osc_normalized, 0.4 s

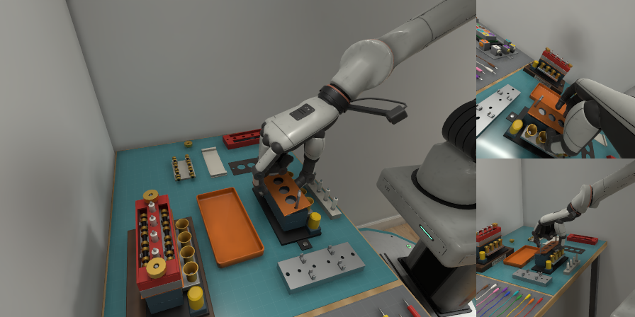R 552 48 75, 12 7 -99, 98 16 13, 31, tips 23 33 166, 21 110 171, 9 62 105, -14 57 92, -31 55 83. Base. Camera 713 451 462, -13 -80 -59, -99 15 1

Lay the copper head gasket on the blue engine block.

[0.000, 0.000, 0.000, 0.000, 0.000, 0.000, 0.34, -0.037, -0.020, -0.024, 0.000, 0.000, 0.000, 0.000, 0.000, 0.000, 0.001, 0.001, 0.009, 0.004, -0.002, 0.006, 0.000, 0.000, 0.000]
